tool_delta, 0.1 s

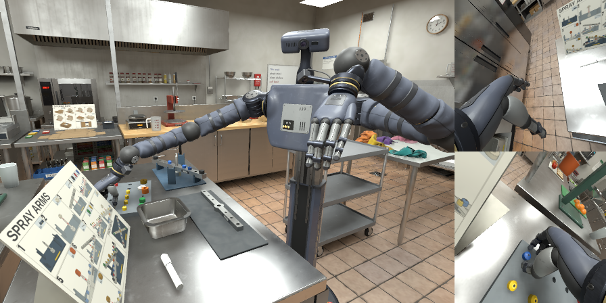R -463 458 861, 0 100 0, -92 1 -40, 17, tips 15 24 124, 15 69 126, 7 43 74, -10 40 66, -21 40 59. L 205 147 517, 0 100 0, 60 0 80, 96, tips 15 12 123, 21 -106 124, 4 -106 125, -13 -107 122, -28 -104 102. Base. Camera 1392, 0 26 97, 100 -1 0

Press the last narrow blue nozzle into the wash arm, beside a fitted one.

R499500502500500500499t500500501i500500500m500500500r500500500l500500500 L500501500 B500500500
